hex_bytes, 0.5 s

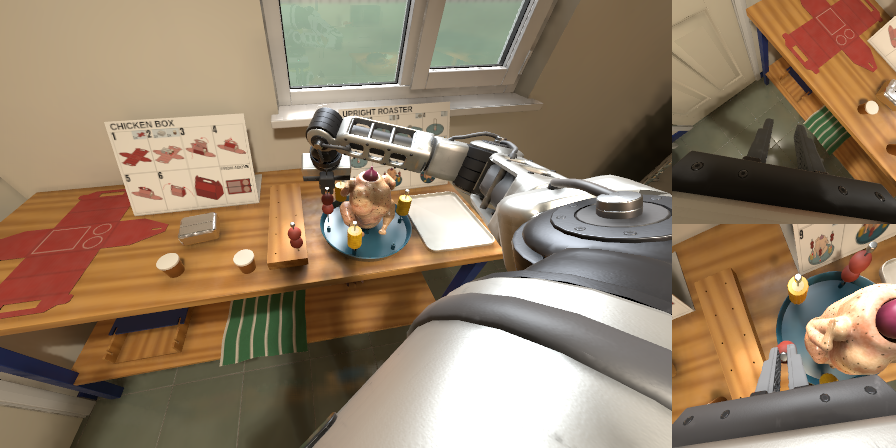R -24 379 513, -2 93 37, 100 0 4, 11. L -557 268 8, -37 86 34, 67 0 74, 30. Base. Head -40 45. Camera 552, 0 71 71, 100 0 0

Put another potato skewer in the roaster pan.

7D380B87C8017F17FFFF6800800800800800800B9B800800800800800
